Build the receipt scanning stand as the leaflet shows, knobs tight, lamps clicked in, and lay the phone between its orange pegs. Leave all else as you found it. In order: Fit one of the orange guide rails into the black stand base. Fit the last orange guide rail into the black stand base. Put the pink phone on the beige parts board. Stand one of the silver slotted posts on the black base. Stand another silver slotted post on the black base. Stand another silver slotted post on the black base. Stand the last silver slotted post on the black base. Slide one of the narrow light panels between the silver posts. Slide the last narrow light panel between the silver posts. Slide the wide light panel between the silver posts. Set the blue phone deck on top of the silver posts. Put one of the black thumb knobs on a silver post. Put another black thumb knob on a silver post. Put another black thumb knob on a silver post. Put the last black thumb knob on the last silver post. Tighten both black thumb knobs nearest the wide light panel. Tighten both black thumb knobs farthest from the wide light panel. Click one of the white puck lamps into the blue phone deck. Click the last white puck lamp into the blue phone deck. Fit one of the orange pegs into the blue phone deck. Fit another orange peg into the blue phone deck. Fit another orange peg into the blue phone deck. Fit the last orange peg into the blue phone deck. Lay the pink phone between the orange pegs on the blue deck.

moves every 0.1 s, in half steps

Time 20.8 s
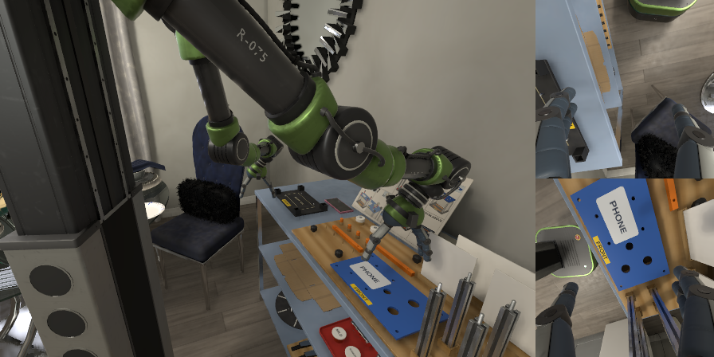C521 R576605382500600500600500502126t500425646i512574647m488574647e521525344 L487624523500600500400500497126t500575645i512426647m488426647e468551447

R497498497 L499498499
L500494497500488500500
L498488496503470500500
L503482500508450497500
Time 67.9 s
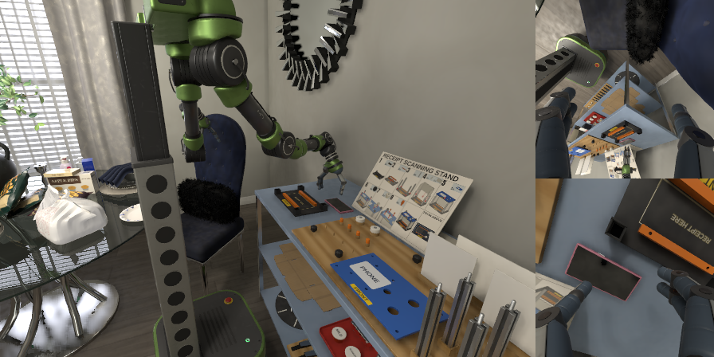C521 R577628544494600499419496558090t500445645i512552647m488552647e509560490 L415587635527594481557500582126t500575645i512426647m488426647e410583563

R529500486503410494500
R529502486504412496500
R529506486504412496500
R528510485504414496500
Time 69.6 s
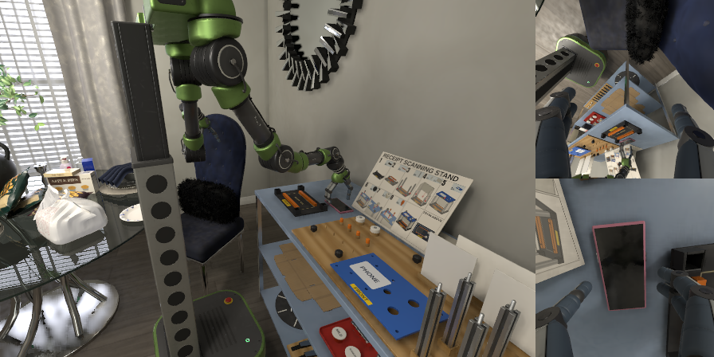C521 R586639540499600500404499473090t500445645i512552647m488552647e507568479 L415587635527594481557500582126t500575645i512426647m488426647e410583563

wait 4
R500510497
R501520499
R501528499
R501528499
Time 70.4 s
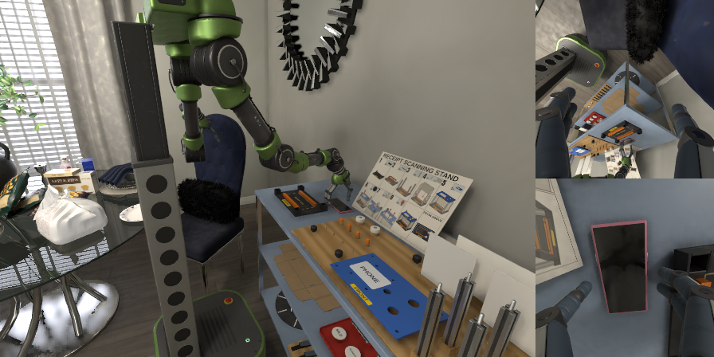C521 R587642541499600500404498473090t500445645i512552647m488552647e507568479 L415587635527594481557500582126t500575645i512426647m488426647e410583563

R499526499
R497520497
R497514497
R500508497
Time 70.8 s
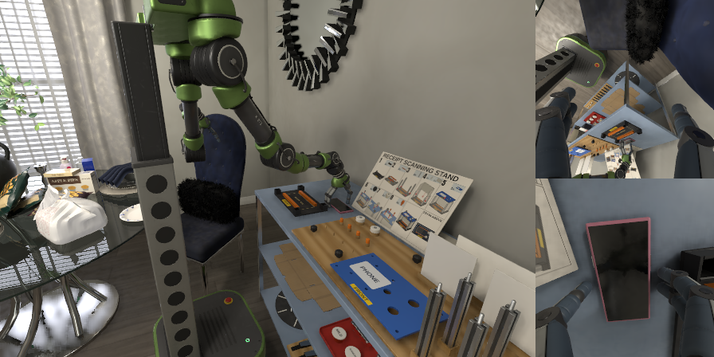C521 R587645541498600500404498473090t500445645i512552647m488552647e508567480 L415587635527594481557500582126t500575645i512426647m488426647e410583563

R500504497
hold
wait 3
Rt500505500i500496500m500496500
hold
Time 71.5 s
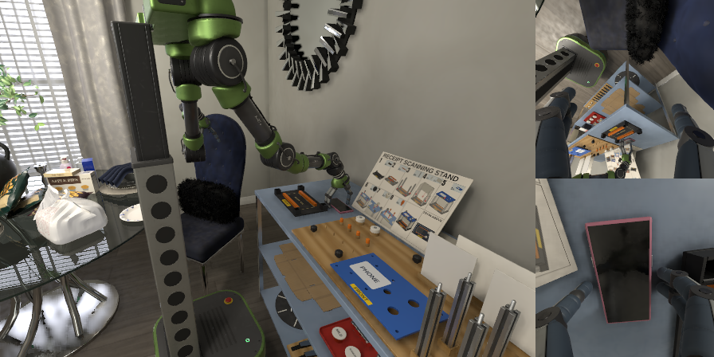C521 R587646541499600500404499473089t500446645i512552647m488552647e508567480 L415587635527594481557500582126t500575645i512426647m488426647e410583563

Rt500505500i500496500m500496500
Rt500506500i500496500m500496500
Ri500496500m500496500
Rt500506500i500496500m500496500
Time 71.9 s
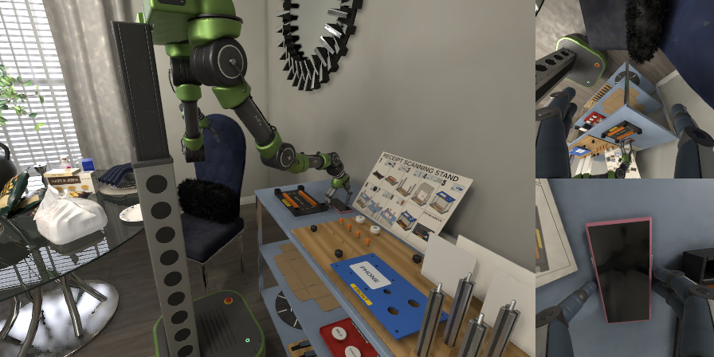C521 R587646541499600500404499473077t500452645i512547647m488547647e508567480 L415587635527594481557500582126t500575645i512426647m488426647e410583563

Rt500506500i500495500m500495500
Rt500506500i500495500
Rt500506501i500495500m500495500
Rt500501500i500499500m500499500
Rt500506500i500497500m500496500
Rt500510499i500493499m500493499
Rt500513499i500491499m500491499
hold
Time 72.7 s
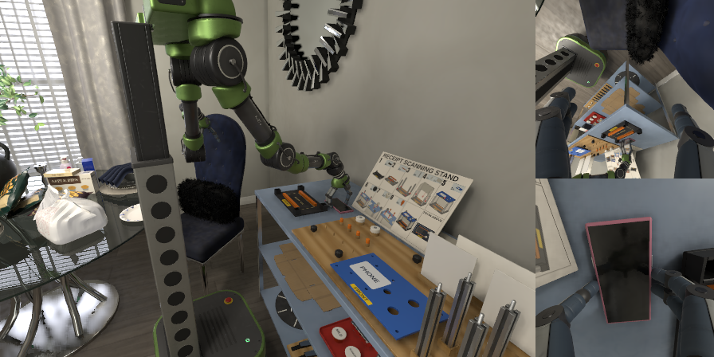C521 R587646541499600500404499473069t500456645i512543647m488543647e508567480 L415587635527594481557500582126t500575645i512426647m488426647e410583563

Rt500513499i500491500m500491500
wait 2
R497466497
R497432497
R499394499500508500500
R496378496500520500500
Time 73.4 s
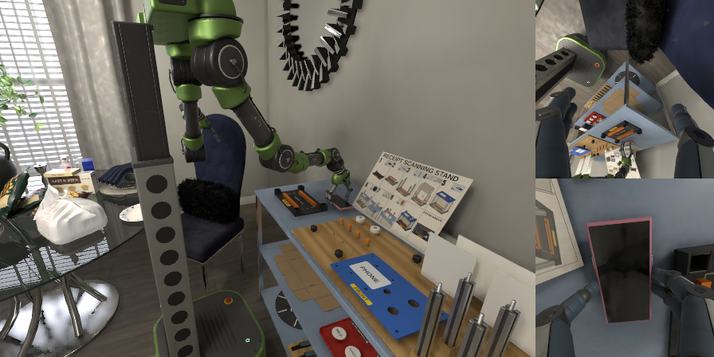C521 R587639540499600500404499473069t500457645i512543647m488543647e507568478 L415587635527594481557500582126t500575645i512426647m488426647e410583563

R493396493500544500500
R491426492500564500500
R493456493500580500500
R496472493499588499500
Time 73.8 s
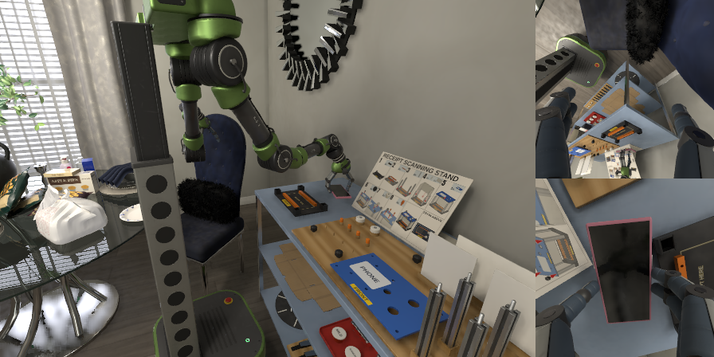C521 R585626540498600500400498501069t500457645i512543647m488543647e506568480 L415587635527594481557500582126t500575645i512426647m488426647e410583563

R496480493499592499500
R494482492499592499500
R493484490499592499500
R491484489500590500500
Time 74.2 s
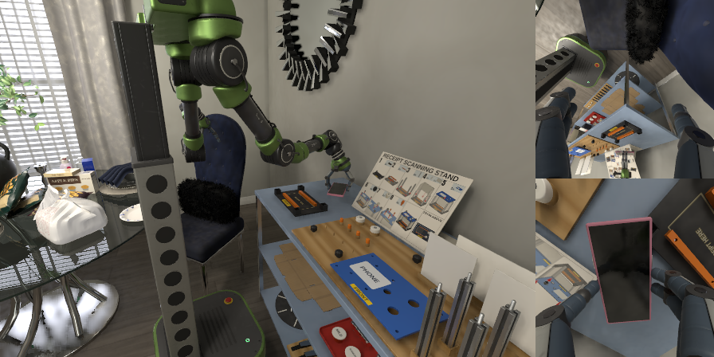C521 R585623539499600501412499548069t500457645i512543647m488543647e509564485 L415587635527594481557500582126t500575645i512426647m488426647e410583563

R491486489500590500500
R493486490500590500500
R491488489499590501500
R491488489499590501500
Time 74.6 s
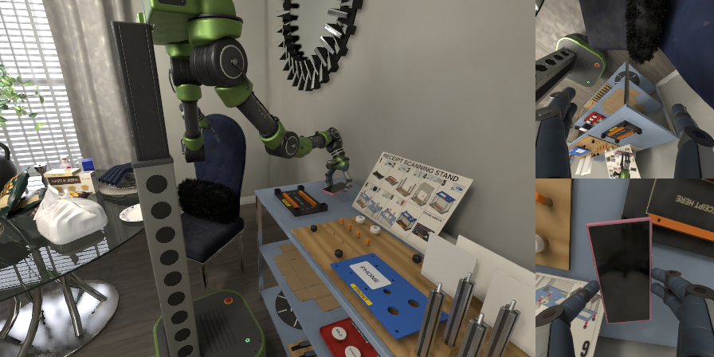C521 R583622538499600502444498583069t500457645i512543647m488543647e513557490 L415587635527594481557500582126t500575645i512426647m488426647e410583563

R490490488499590501500
R490490490500590500500
R496492493503590497500
R501494499507590496500
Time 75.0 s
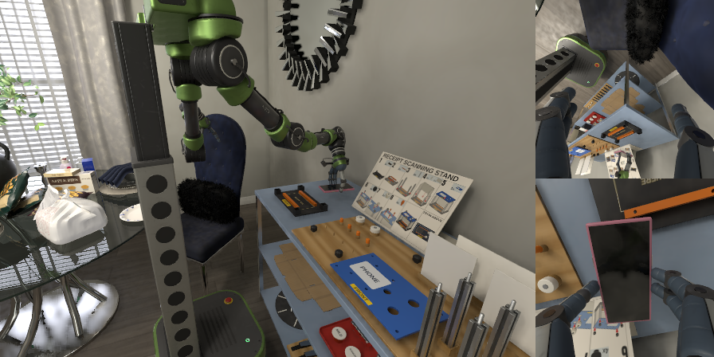C521 R582621537500600502489498599069t500457645i512543647m488543647e519550493 L415587635527594481557500582126t500575645i512426647m488426647e410583563

R507498504511590494500
R513500507515590492500
R514500508517588491500
R517502508520588491500
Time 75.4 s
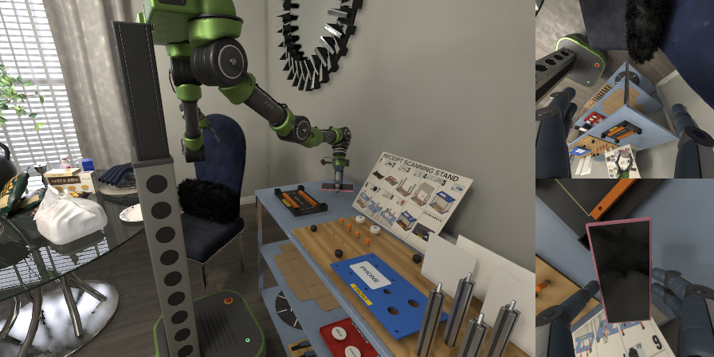C521 R584621538507600507536491593069t500457645i512543647m488543647e524545494 L415587635527594481557500582126t500575645i512426647m488426647e410583563

R517500508522588491500
R514502505525588491500
R508502500529586489500
R501500496531584488500
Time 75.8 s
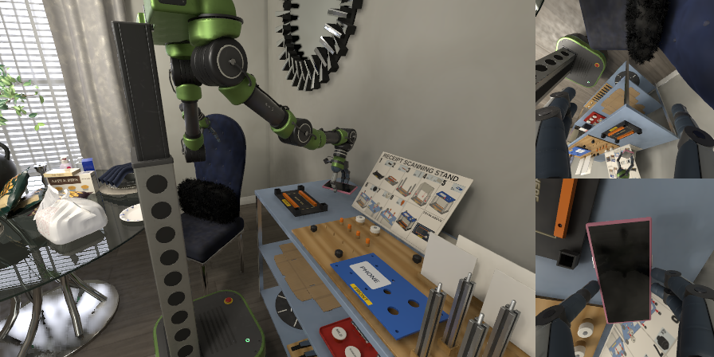C521 R587622540517598514573478565069t500457645i512543647m488543647e524549490 L415587635527594481557500582126t500575645i512426647m488426647e410583563

R490498485531584491500
R474494475532584495500
R452490458533584500500
R430488440533584506500
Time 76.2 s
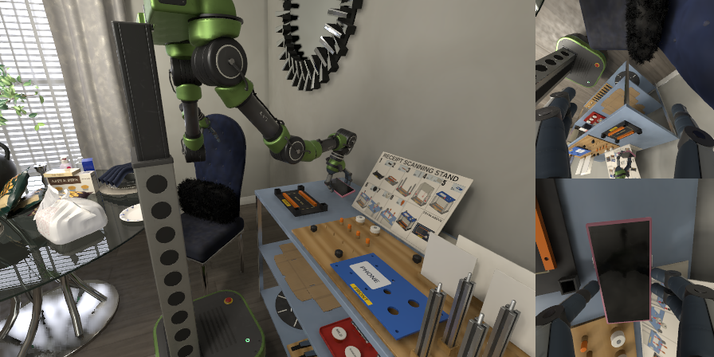C521 R586622539528594519590468528069t500457645i512543647m488543647e515563479 L415587635527594481557500582126t500575645i512426647m488426647e410583563

R408488422529580510500
R395488407526576516500
R386490399520570519500
R385492392516566524500
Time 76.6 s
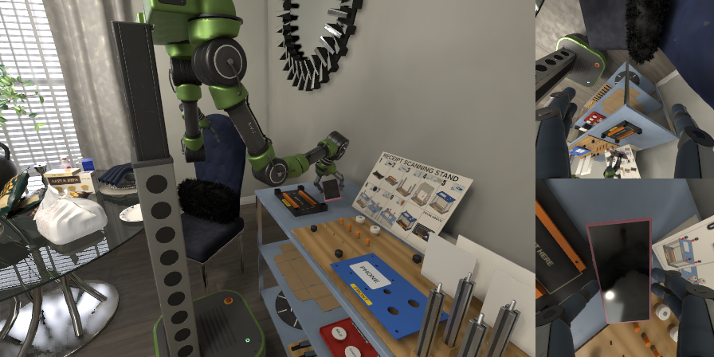C521 R572620527531593520594472483069t500457645i512543647m488543647e498578463 L415587635527594481557500582126t500575645i512426647m488426647e410583563

R389496388511562527500
R394500382507560528500
R403504379502560530500
R414508373497564533500
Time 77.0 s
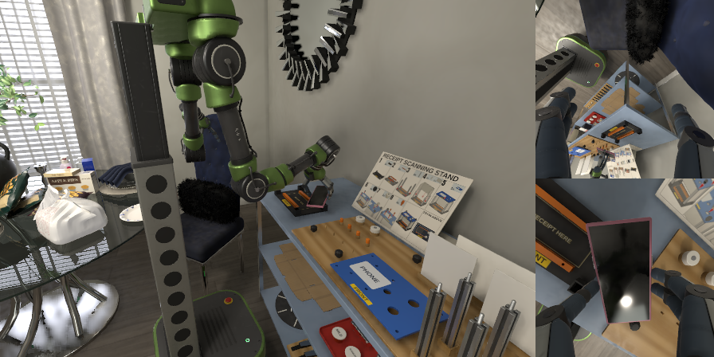C521 R553620508524596515584488448069t500457645i512543647m488543647e481584450 L415587635527594481557500582126t500575645i512426647m488426647e410583563

R436516366493570534500
R460522361488574536500
R488530360487578534500
R511534362487582532500
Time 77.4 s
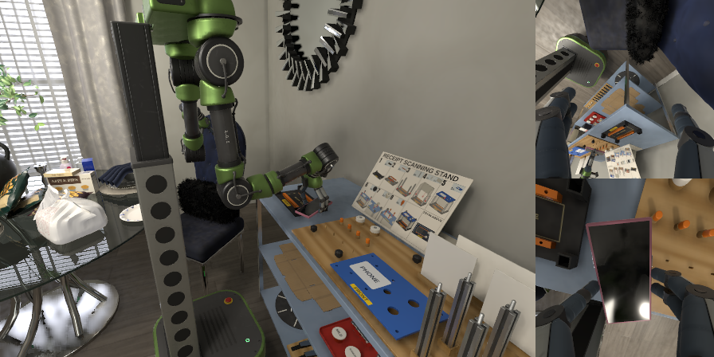C521 R545623487509599505560498420069t500457645i512543647m488543647e471586443 L415587635527594481557500582126t500575645i512426647m488426647e410583563

R527536372491584522500
R533536380493584513500
R532532393496580504500
R528528406497570500500
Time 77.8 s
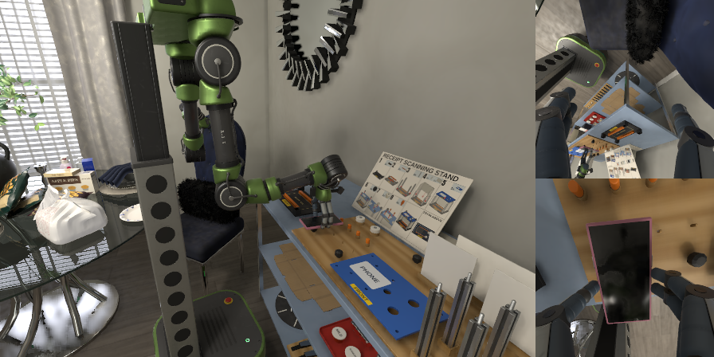C521 R550629468499600499520499402069t500457645i512543647m488543647e468586442 L415587635527594481557500582126t500575645i512426647m488426647e410583563

R522530430499554499500
R516534454499536499500
R508532477499520499500
R502526489
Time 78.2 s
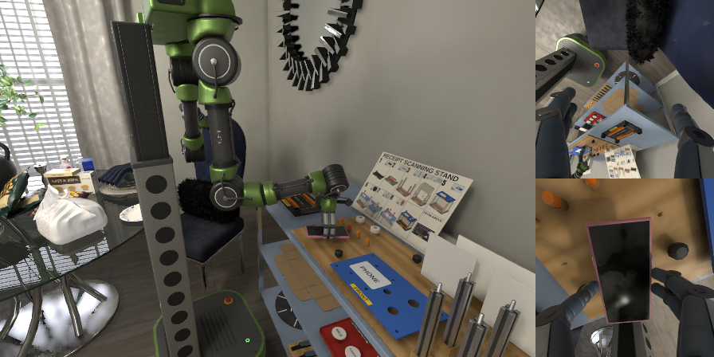C521 R552634459499600499495499400069t500457645i512543647m488543647e466586442 L415587635527594481557500582126t500575645i512426647m488426647e410583563

R500518494
R500512497
hold
hold
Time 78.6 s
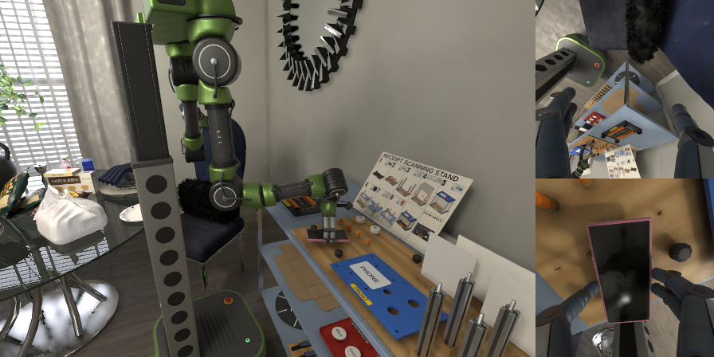C521 R553637459500600499494499400069t500457645i512543647m488543647e466586442 L415587635527594481557500582126t500575645i512426647m488426647e410583563

hold
hold
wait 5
R497504497500500497500
R496512499
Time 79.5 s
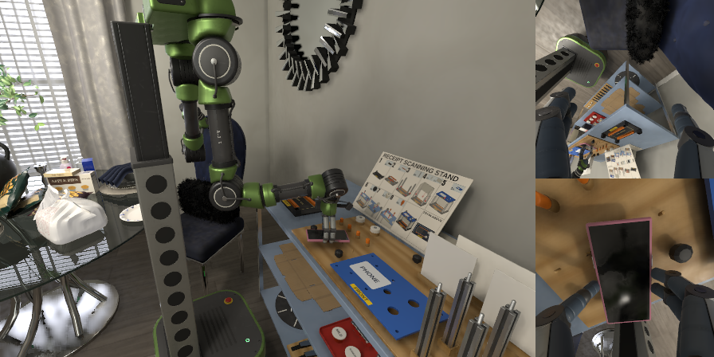C521 R553637459500600499494499400069t500457645i512543647m488543647e466586442 L415587635527594481557500582126t500575645i512426647m488426647e410583563

R496520499
R496522499499500499500
R499522499
R499520499
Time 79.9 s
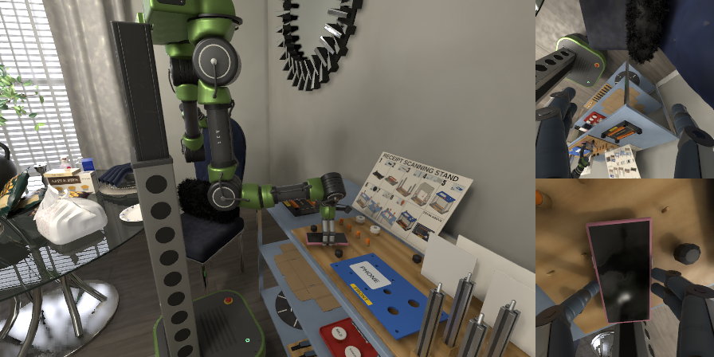C521 R552641459501600498494498400069t500457645i512543647m488543647e465586442 L415587635527594481557500582126t500575645i512426647m488426647e410583563

R499518499
R499516499
R499512499
hold
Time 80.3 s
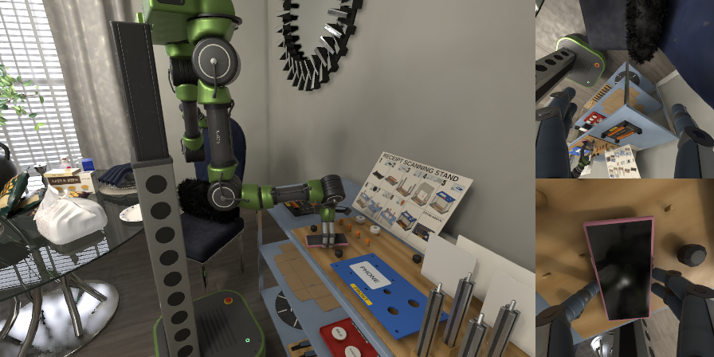C521 R552642459501600498494498400069t500457645i512544647m488543647e465586442 L415587635527594481557500582126t500575645i512426647m488426647e410583563

R497510497
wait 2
R498510496t500508499i500492499m500492499
Rt500503500i500497500m500497500
R499508499t500499500i500501500m500501500
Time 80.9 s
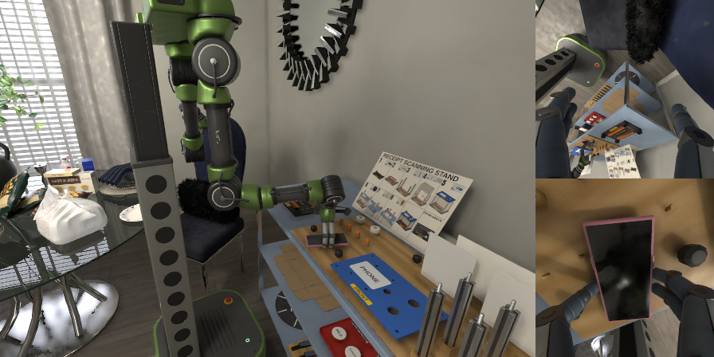C521 R552643459501600498494498400070t500457645i512544647m488544647e465586442 L415587635527594481557500582126t500575645i512426647m488426647e410583563

R499506499t500498500i500502500m500502500
Rt500497500i500504500m500504500
Rt500496500i500504500m500504500
Rt500494500i500505500m500505500
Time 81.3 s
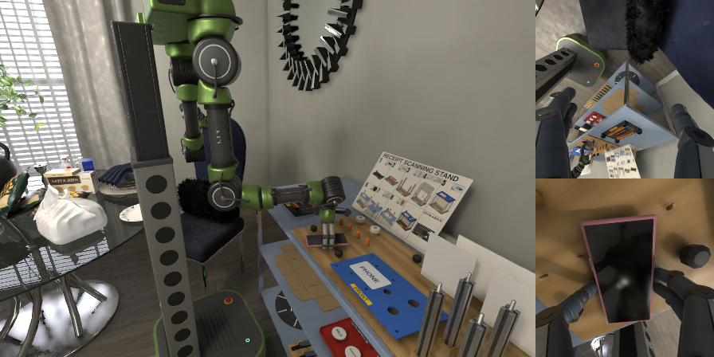C521 R552643459501600498494498400077t500454645i512547647m488547647e465586442 L415587635527594481557500582126t500575645i512426647m488426647e410583563

Rt500494501i500503500m500503500
Rt500497501
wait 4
R500498497
R500496497
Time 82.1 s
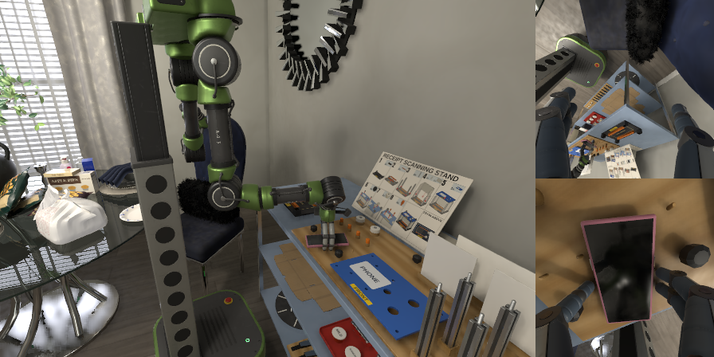C521 R552643459501600498494498400084t500449646i512550647m488550647e465586442 L415587635527594481557500582126t500575645i512426647m488426647e410583563

hold
hold
R499498499
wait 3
R499480499
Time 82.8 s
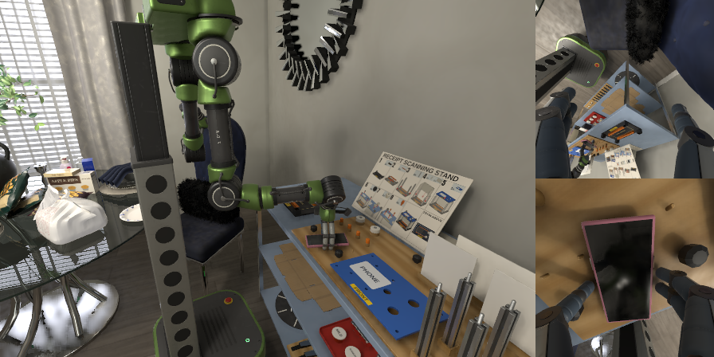C521 R552643459501600498494498400084t500449646i512550647m488550647e465586442 L415587635527594481557500582126t500575645i512426647m488426647e410583563

R499460499
R499450499
R499454499
R499468499
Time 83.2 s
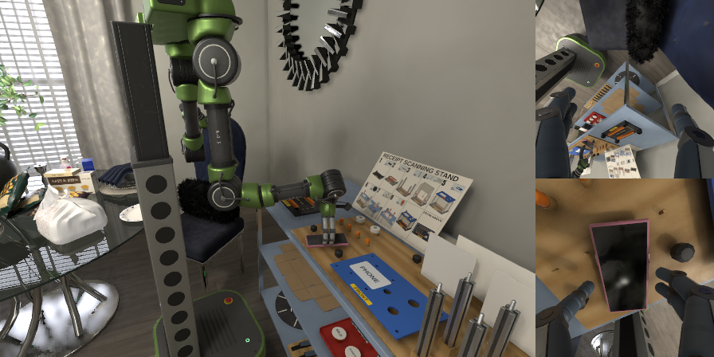C521 R552637459501600498494498400084t500449646i512550647m488550647e465586442 L415587635527594481557500582126t500575645i512426647m488426647e410583563

hold
hold
hold
hold
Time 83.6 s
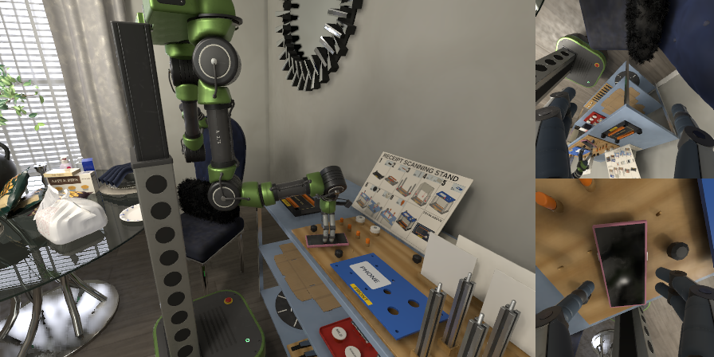C521 R552635459501600498494498400084t500449646i512550647m488550647e465586442 L415587635527594481557500582126t500575645i512426647m488426647e410583563

R500486465500506500500t500503500i500496500m500496500
R501472432500512500500t500511500i500488500m500489500
R502456395500520500500t500511500i500488500m500489500
R503446374500524500500t500511500i500488500m500488500
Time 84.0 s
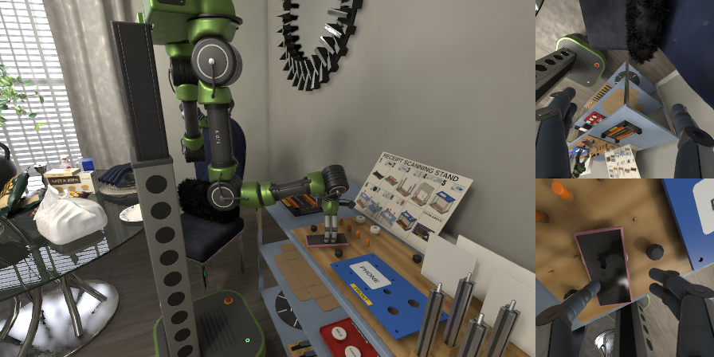C521 R553631449501600498488498401064t500458646i512539647m488540647e465586442 L415587635527594481557500582126t500575645i512426647m488426647e410583563

R504442361500526500500t500511500i500488500m500488500
R505440354500528500500t500512500i500489500m500488500
R507440353500528500500t500504499i500497499m500497499
R509438353500530500500t500513497i500490498m500490498
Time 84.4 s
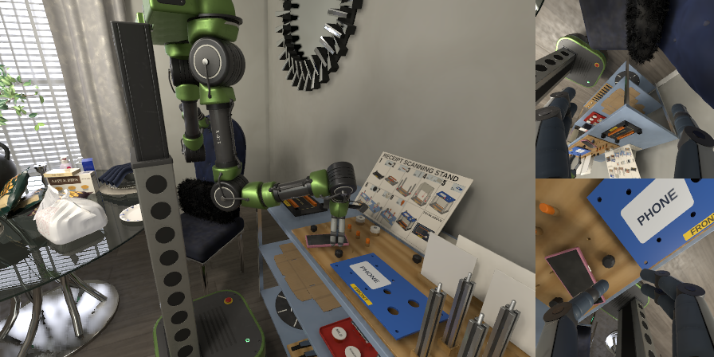C521 R554622428501600499473499404043t500469645i512529646m488530646e469586441 L415587635527594481557500582126t500575645i512426647m488426647e410583563

R514438351500532497500t500504499i500498499m500497499
R518438352498534496500t500512497i500491498m500491498
R522438354498534493500t500497501i500501501m500501501
R525438356498534493500
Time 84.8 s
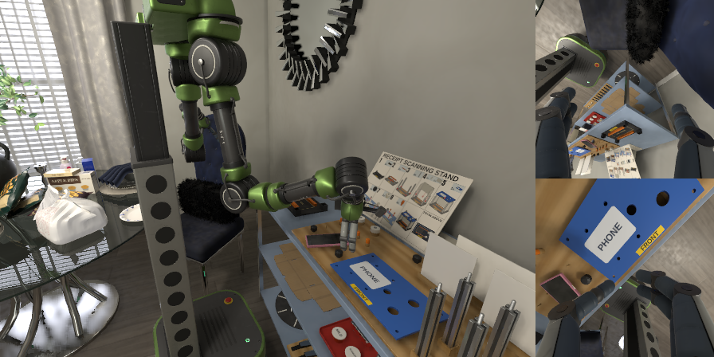C521 R557612405503600499457500410031t500476644i512524646m488524646e478585435 L415587635527594481557500582126t500575645i512426647m488426647e410583563

R532436357498534493500
R536436359498534496500t500498501
R545436361500532497500
R551438364500528500500
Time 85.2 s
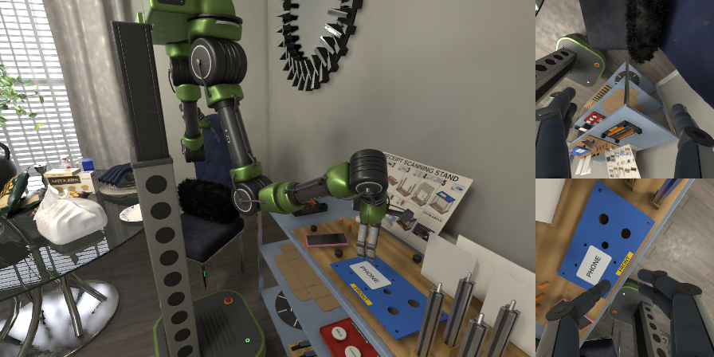C521 R563603384505600498441502419037t500472645i512526646m488526647e488581424 L415587635527594481557500582126t500575645i512426647m488426647e410583563

R558438365502524504500
R559438367502522507500
R561436368503522508500
R558438371502522507500
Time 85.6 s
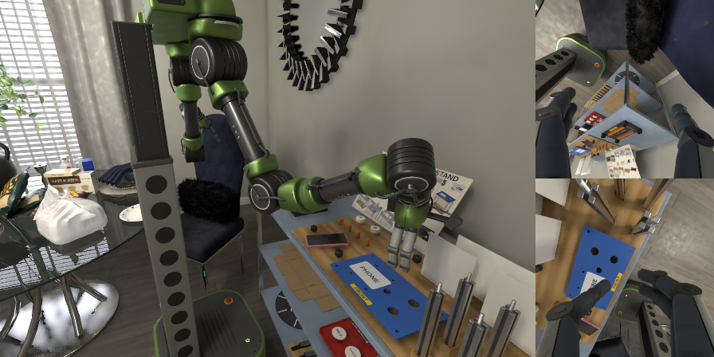C521 R573593363501600499432501427037t500472646i512526646m488526647e501572408 L415587635527594481557500582126t500575645i512426647m488426647e410583563

R554442381502522504500
R548450397500520503500
R533472424500514500500
R521496451499510499500
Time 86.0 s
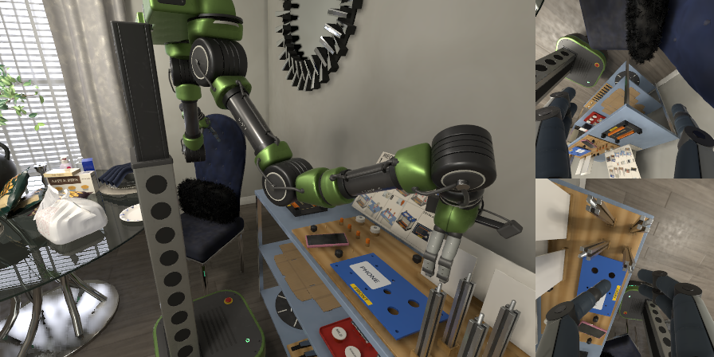C521 R580587348499600500425500434037t500472646i512526646m488526647e511560395 L415586635527594481557500582126t500575645i512426647m488426647e410583563

R509512476
R502516489
R498512496
R499510499
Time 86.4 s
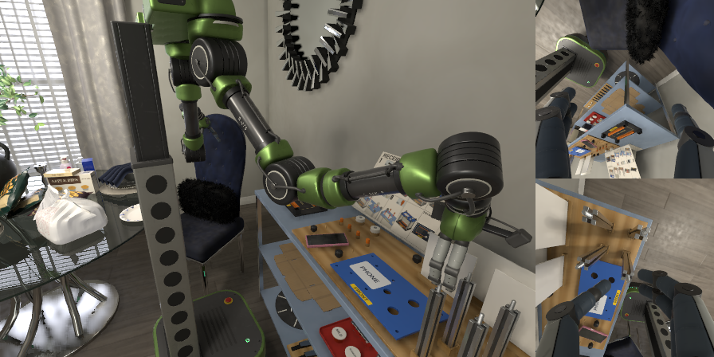C521 R581589346500600500424500435037t500472646i512526646m488526647e511559394 L415586635527594481557500582126t500575645i512426647m488426647e410583563

hold
hold
hold
hold
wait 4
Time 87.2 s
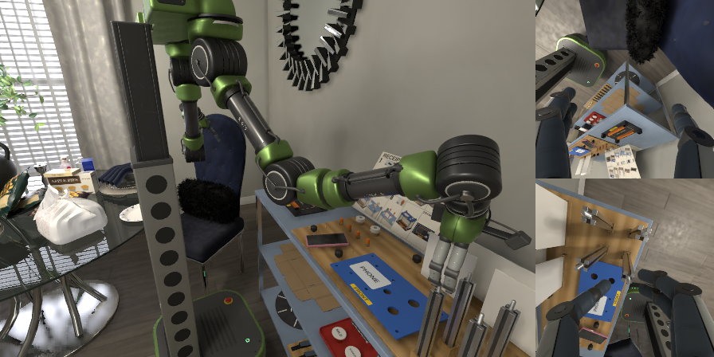C521 R581590346500600500424500435037t500472646i512526646m488526647e511559394 L415586635527594481557500582126t500575645i512426647m488426647e410583563

hold
hold
hold
R496498502
R494498503
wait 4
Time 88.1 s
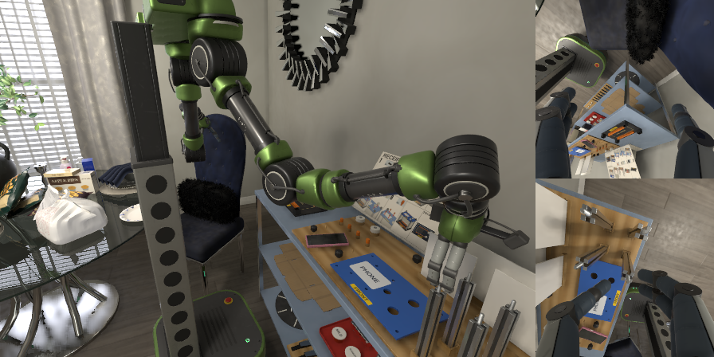C521 R581590346500600500424500435037t500472646i512526646m488526647e511560395 L415586635527594481557500582126t500575645i512426647m488426647e410583563

R497516500
R497534500
R497550500
R497554500
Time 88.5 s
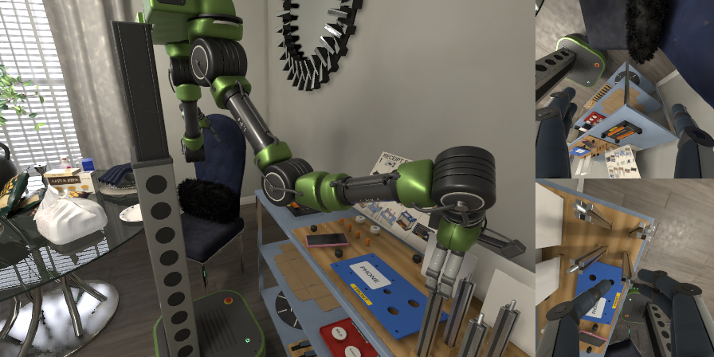C521 R581595346500600500424500435037t500472646i512526646m488526647e510560395 L415586635527594481557500582126t500575645i512426647m488426647e410583563

R497554500
R497550500
R497542500
R497532500
